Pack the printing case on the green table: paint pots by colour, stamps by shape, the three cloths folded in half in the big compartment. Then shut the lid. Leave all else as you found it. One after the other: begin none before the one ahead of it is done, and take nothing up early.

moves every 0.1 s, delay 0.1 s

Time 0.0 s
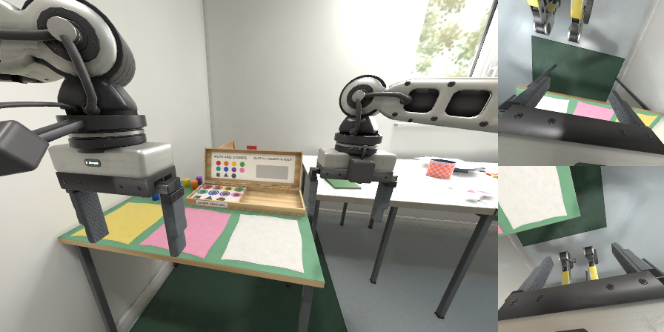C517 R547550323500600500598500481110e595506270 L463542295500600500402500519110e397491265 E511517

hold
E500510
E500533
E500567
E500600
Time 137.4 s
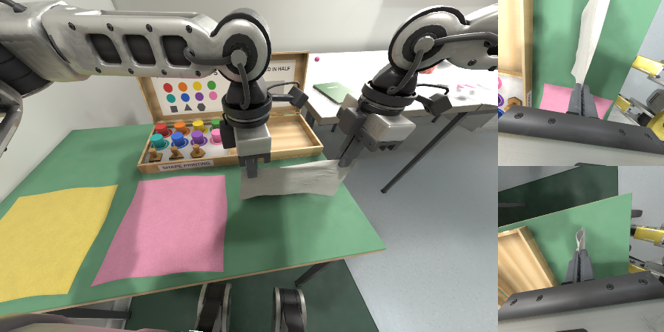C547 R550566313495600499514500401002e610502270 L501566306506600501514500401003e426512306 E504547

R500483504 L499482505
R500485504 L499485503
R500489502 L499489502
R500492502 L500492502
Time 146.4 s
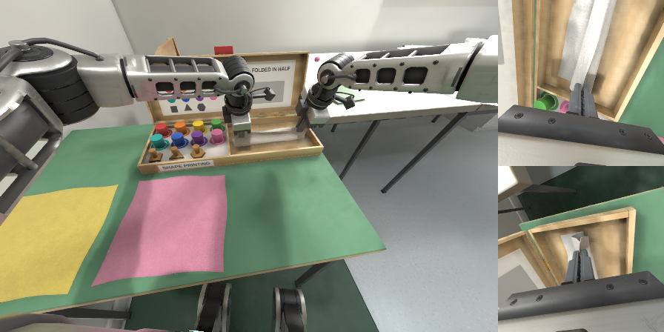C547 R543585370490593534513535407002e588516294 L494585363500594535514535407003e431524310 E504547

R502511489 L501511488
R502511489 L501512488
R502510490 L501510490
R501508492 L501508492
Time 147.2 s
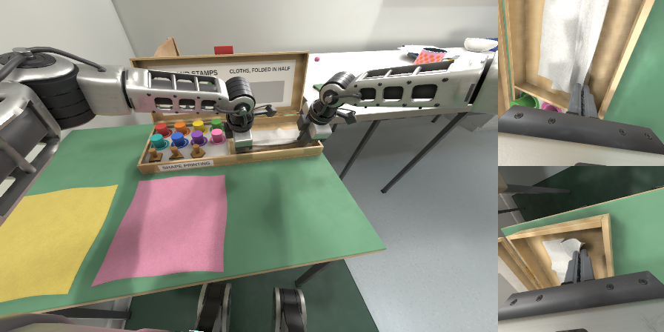C547 R544592363489594533513535407002e593517291 L495592356500594535514534407003e429526309 E504547

hold
R500497501500500499500 L500498501
R500494502 L500494502
R500490504 L499490504
R500488505501500500500 L499488505501501500500
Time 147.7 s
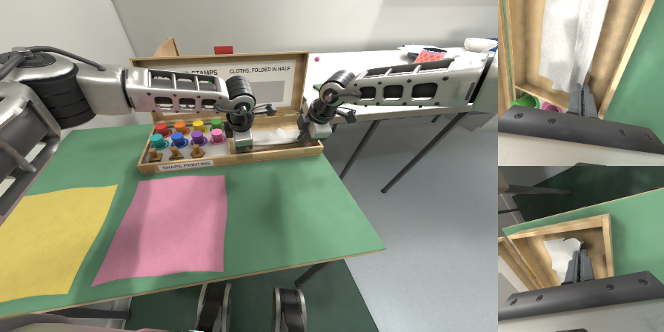C547 R544590363490594533513534407002e592516291 L495590356500594535514534407003e429525309 E504547

R499485506 L499485506
R499482506501500500500 L499482507501500501500
R499480507501500500500 L499480508
R499480508502500500500 L499481508502500500500
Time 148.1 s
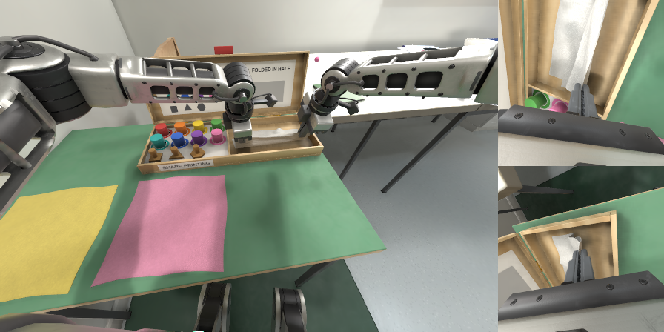C547 R544583366490593535513536408002e591514291 L494584359500593536513536407003e430522309 E504547

R499482509 L498482508502500500500
R499482510502500500500 L498482509502500500500
R499482511502500500500 L498482511502500501500
R499482511503500500500 L498482512502500501500
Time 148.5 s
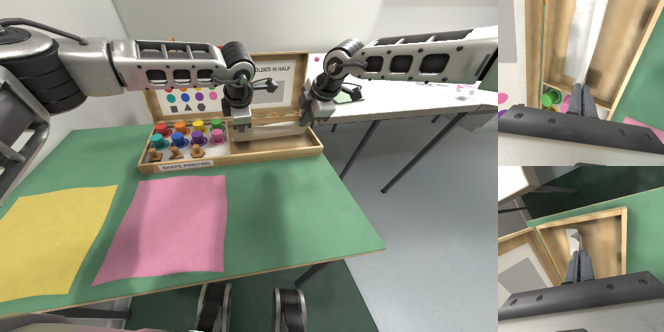C547 R543577369490593536513538408002e590512291 L494577362500592538513538408003e430520309 E504547

R498483512503500500500 L498482512503500500500
R498483512503500500500 L498483512503500500500
R498483512502500500500 L498484512503500501500
R499484513502500500500 L499484512502500501500
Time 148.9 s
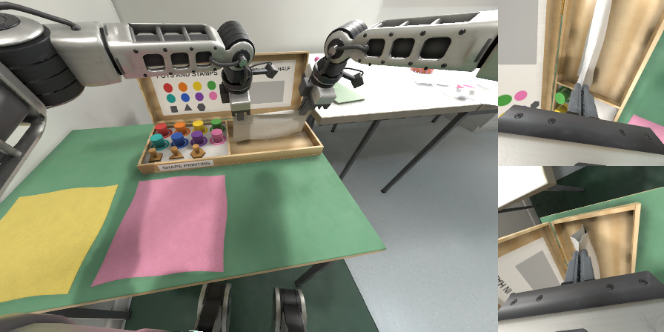C547 R542568375489591540513541410002e587510293 L493568368500591542513541410003e431516308 E504547

R498485514503500500500e490495503 L498484513503500500500
R498487514503500500500e490496503 L497486515503500500500
R497489515504500501500e490499505 L497490516503500501500
R498493517504500501500 L498493517504500501500
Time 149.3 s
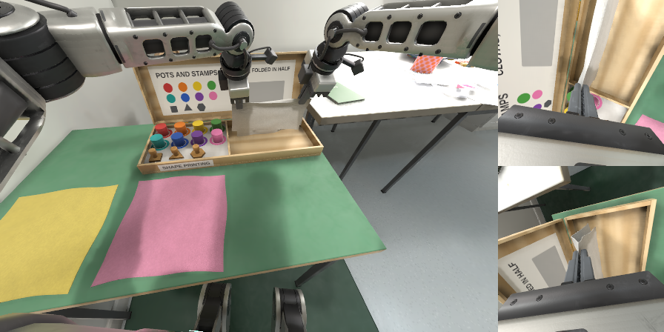C547 R542562381489589544513545412002e583509294 L492562374499589545512545411003e433514308 E504547

R498497519504500500500 L498496519504500501500
R497499520504500500500 L497499520504500500500
R497501518504500501500 L497501518504500500500
R498501515503500501500 L497501515504500501500
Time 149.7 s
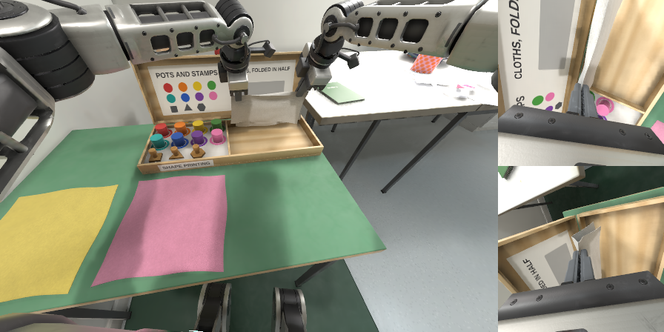C547 R541561388489587548513549414002e578511296 L491561381498587549512549414003e436515309 E504547

R499500512503500500500 L499500511
R499500508 L499500508502500500500
R500500504 L499500504
L499500502
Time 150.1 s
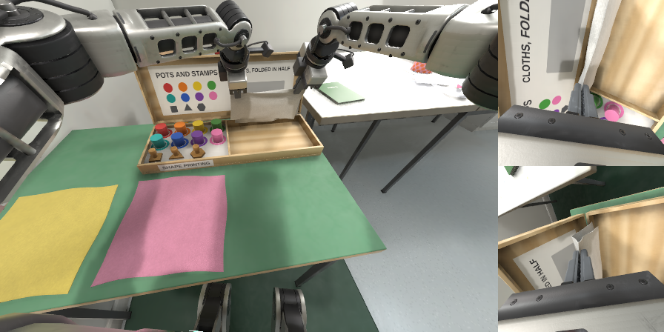C547 R540561393488585551513552416002e574514298 L491561386498585553512553416003e437516309 E504547

hold
L500500500
hold
hold
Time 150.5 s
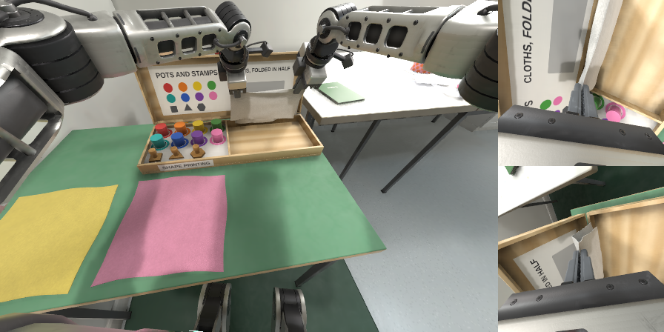C547 R540561393488585551513552416002e574514298 L490561386498585553512553416003e437516309 E504547

hold
hold
hold
hold
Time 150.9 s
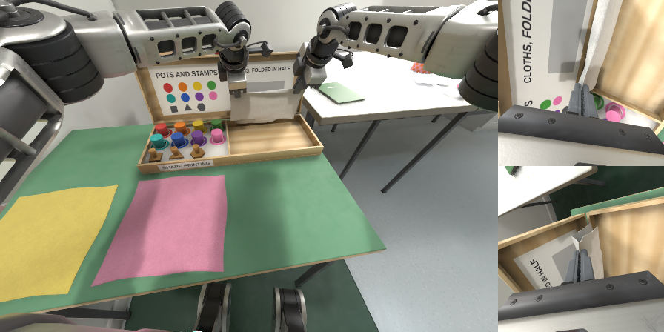C547 R540561393488585551513552416002e574514298 L490561386498585553512553416003e437516309 E504547

hold
hold
hold
hold
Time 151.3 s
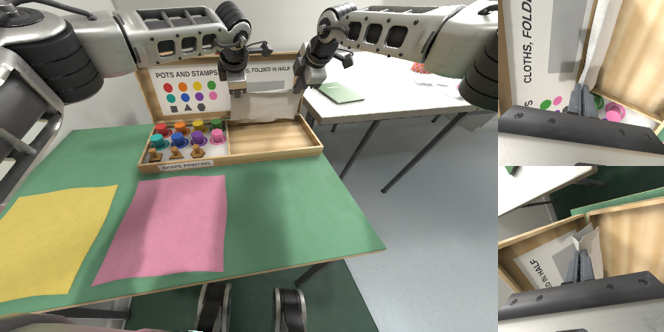C547 R540561393488585551513552416002e574514298 L490561386498585553512553416003e437516309 E504547

hold
hold
hold
hold
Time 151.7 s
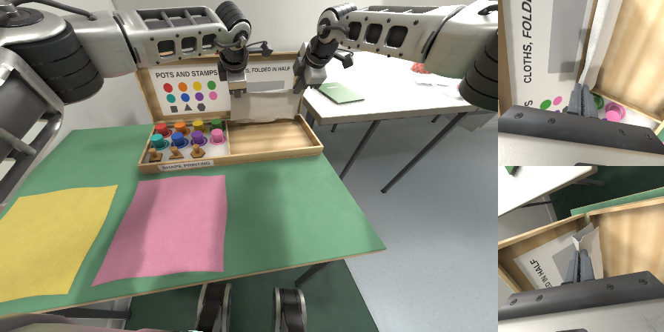C547 R540561393488585551513552416002e574514298 L490561386498585553512553416003e437516309 E504547

R500502500 L500502500
R500504500 L500504499
R501507500 L500508499
R501510499500500501500 L500510498
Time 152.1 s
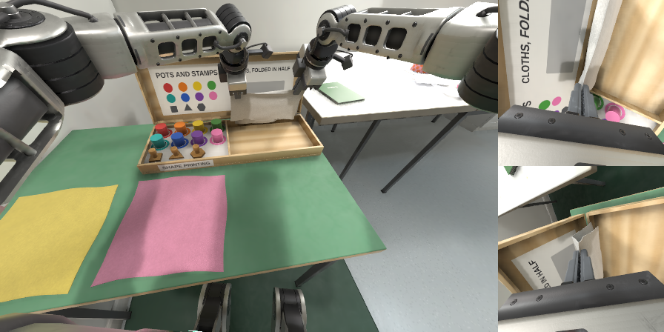C547 R540563393488585551513552416002e574514298 L491563386498585553512553416003e437517309 E504547

R501512498 L500512497499499500500
R501513496 L500513495
R501514495499501500500 L500514494498500500500
R501514493498501500500 L500514493498500500500
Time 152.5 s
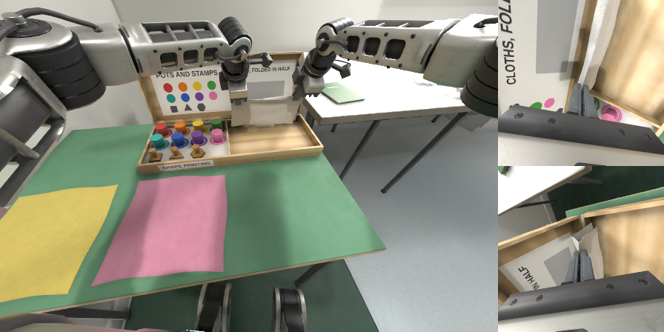C547 R540567392487585551512552416002e576516298 L491567384498585552512552415003e437518310 E504547

R502513492498500499500 L501513492498500500500
R502512491498500499500 L502512491498500500500
R502512490498500500500 L501511490498500500500
R502511489498500500500 L501511488498500500500
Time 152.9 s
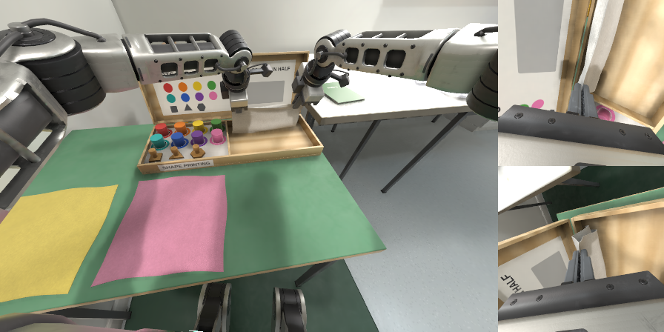C547 R541574388488587548512549414002e580517297 L491573380498587549512549414003e435521310 E504547

R502510488498500500500 L501510488498500500500
R502509488498500500500 L501510488498499500500
R502508489498500499500 L501509490498499500500
R502507491498500499500 L501507491498500500500
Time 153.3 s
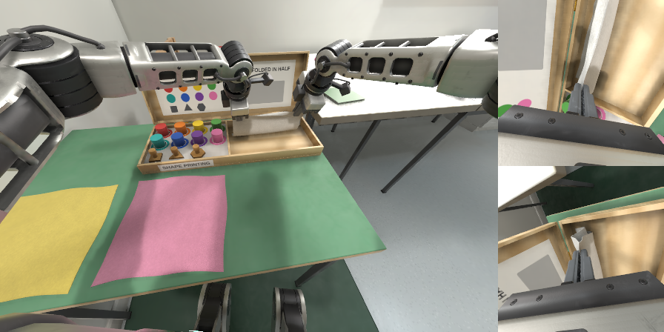C547 R541578383488588546512547413002e583517296 L492578376498588547513547412003e433522310 E504547

R501505494 L501505493
R501504496 L501504495
hold
hold
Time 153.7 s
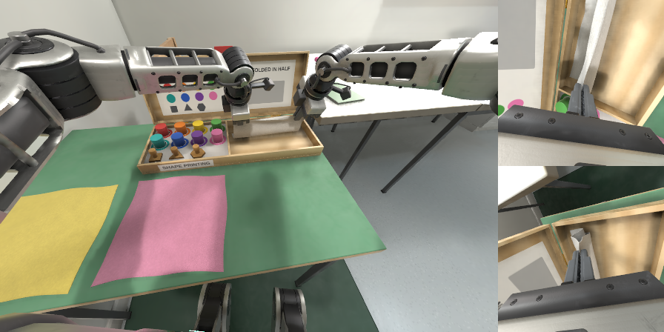C547 R542579381488589545512546412002e584517295 L492579373498589546513546412003e433522310 E504547

L499500500
R500500500
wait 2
L500500500
R501501498499500500500 L500501498
R501502496 L500502496499500500500
R501504493499500500500 L500504494
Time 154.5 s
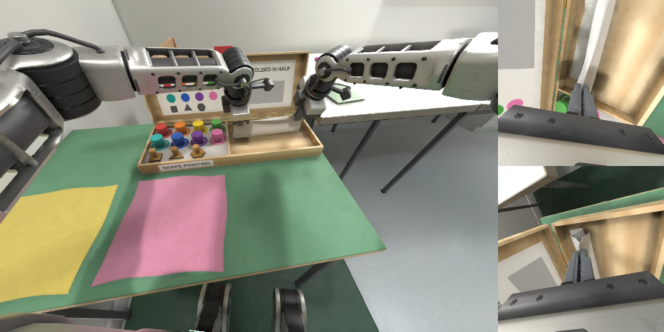C547 R542579380488589544512545412002e584517295 L492579373498589546513546412003e433522310 E504547

R501505492 L501505492499500500500
R502506489499500500500 L501507489498500500500
R502508487498500500500 L501508487
R503508487497500499500 L502509487498500499500
